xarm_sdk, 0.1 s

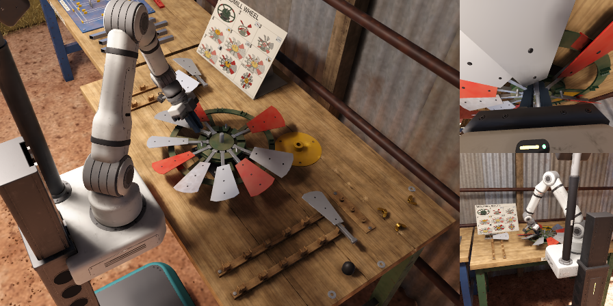R 441 195 95, 29 -49 -82, 86 51 1, 11. Base. Camera -102 -830 1202, 38 57 -73, 84 -53 2
arm.set_servo_cartesian([441.4, 195.2, 94.6, 179.6, 34.6, 120.4])
arm.set_gripper_position(87)
base.move(0.0, 0.0, 0.0)

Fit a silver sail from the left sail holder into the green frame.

arm.set_servo_cartesian([441.5, 195.3, 90.4, 179.7, 34.5, 120.5])
arm.set_gripper_position(3)
